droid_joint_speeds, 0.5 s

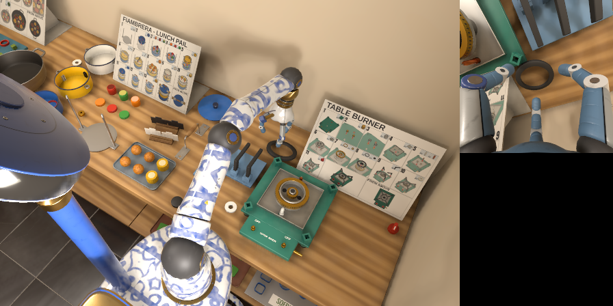R joints -19 68 -53 40 46 95 -51, 655 32 1002, -16 1 -99, 78 62 -12, 80, tips 0 -49 147, 42 24 147, -41 23 146. Torso joints 584. Base. Camera -162 -278 2079, 49 31 -81, 54 -84 1

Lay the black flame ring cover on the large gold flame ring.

[0.07, 0.02, 0.22, -0.10, -0.18, 0.02, -1.12, 0.55, 0.000, 0.019, 0.000, -0.011, -0.007, 0.000, 0.011, -0.004, 0.000, 0.000, 0.000, 0.000, 0.000]
